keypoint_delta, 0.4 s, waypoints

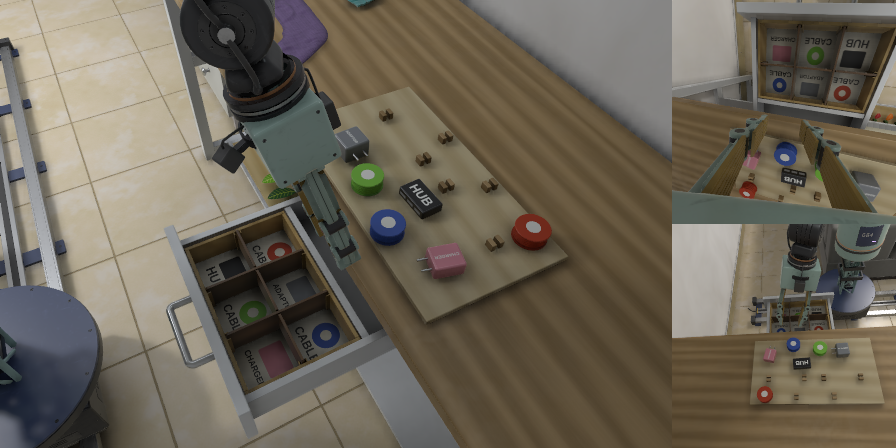R -1 578 445, 29 96 -6, -41 18 89, 64. Base. Camera 755, 0 78 63, 100 0 0

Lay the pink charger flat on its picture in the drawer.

R694479480410526507449496522 B500500500
